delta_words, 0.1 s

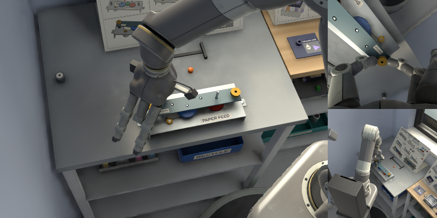R 7 939 522, -2 100 -3, -51 -4 -86, 22, tips 0 -24 158, 30 122 159, 0 21 160, -30 120 161. Base. Camera 1004, 3 87 49, 100 -4 0

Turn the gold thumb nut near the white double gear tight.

R right 0 cw 27 close 16t500508496i500492506m500487493r500493506 B500500500
